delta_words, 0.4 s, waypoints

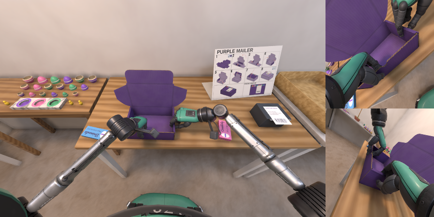R 57 500 322, -37 92 9, -90 -39 19, 0, tips 15 42 120, 16 61 124, 6 45 63, -10 43 56, -22 42 51. L -98 506 285, -2 100 -5, -20 -5 -98, 0, tips 16 -37 123, 21 -49 125, 5 -48 124, -12 -45 121, -28 -82 110. Base. Head 3 43. Camera 550, 0 75 66, 100 1 0

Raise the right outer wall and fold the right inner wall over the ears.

R left 3 down 11 near 1 tipnear 1 tipright 1t501503500i501491497m500500500r500500500l500500500 L right 1 down 4 near 1 tipaway 0t504468484i497524486m500505497r500501500l500500500 B500500500
